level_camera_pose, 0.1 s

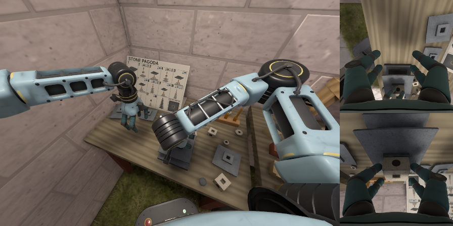R 37 421 247, 17 88 45, -93 -1 37, 56, tips 19 -36 131, 19 36 131, -19 36 131, -19 -36 131. L -143 396 312, 1 100 -1, 37 1 93, 65, tips 19 40 131, 19 -40 131, -19 -40 131, -19 40 131. Base. Camera 1253, 0 73 68, 100 0 0
R509605312517588545407499537056t500500500i500500500m500500500r500500500 L464599328501600499537501593065t500500500i500500500m500500500r500500500 B500500500

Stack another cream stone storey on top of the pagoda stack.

R510597313517588545407499537034t500512500i500488500m500488500r500512500 L464599328501600499537501593064m500499500
